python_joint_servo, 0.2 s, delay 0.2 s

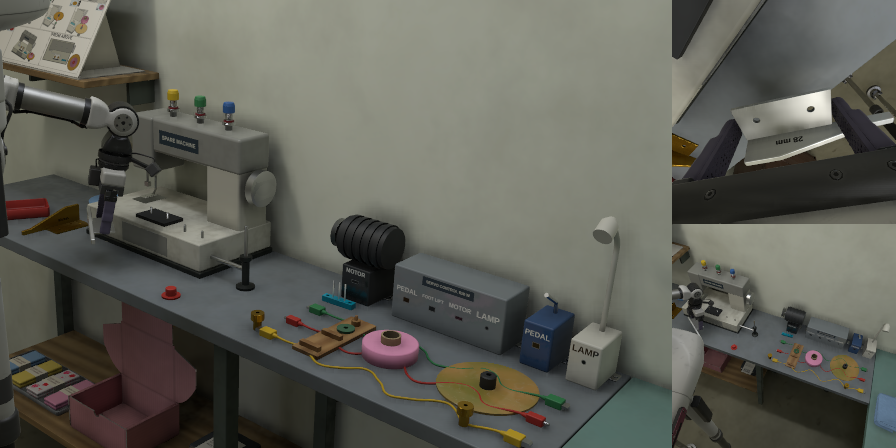R joints -61 100 102 108 85 87 1, 682 103 93, -14 14 -98, -73 -69 0, 94. Torso joints 608. Base. Camera -691 -1049 708, 86 38 -33, 42 -91 5
arm.servo_j([-1.065, 1.739, 1.788, 1.890, 1.478, 1.514, 0.020])
arm.gripper.move(0.094)
torso.move(0.608)
base.move(0.000, 0.000, 0.000)

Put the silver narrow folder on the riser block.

arm.servo_j([-1.028, 1.786, 1.731, 1.885, 1.517, 1.525, 0.543])
arm.gripper.move(0.088)
